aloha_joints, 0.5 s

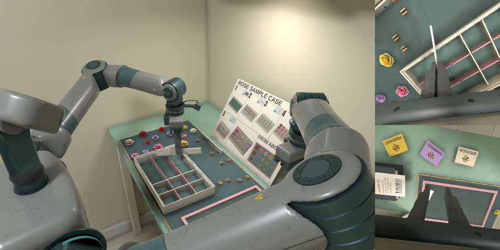R joints 131 35 -126 92 -58 81 -39, 627 -256 173, 0 0 -100, -99 13 0, 34. L joints 113 43 -104 111 -74 86 32, 557 217 93, 1 0 -100, -55 -83 -1, 2. Torso joints 528. Base. Camera 76 -581 727, 48 73 -49, 82 -57 -5
[1.980, 0.750, -1.822, 1.936, -1.293, 1.499, 0.551, 0.02, 2.284, 0.620, -2.193, 1.602, -1.012, 1.414, -0.680, 0.26, 0.528, 0.000, 0.000, 0.000]

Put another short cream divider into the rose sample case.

[2.032, 0.767, -1.869, 2.130, -1.281, 1.428, 1.117, 0.00, 2.283, 0.619, -2.193, 1.601, -1.013, 1.413, -0.680, 0.26, 0.528, 0.000, 0.000, 0.000]
